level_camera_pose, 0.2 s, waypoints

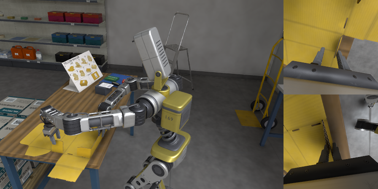R -239 880 1076, -17 98 4, 96 18 -22, 13. L -490 852 983, 3 100 7, -21 8 -97, 40. Base. Camera 1723, 1 48 88, 100 -3 0
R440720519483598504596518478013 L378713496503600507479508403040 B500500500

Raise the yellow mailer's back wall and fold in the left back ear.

R440723519483598504596517478009 L375712489510600498478501402012
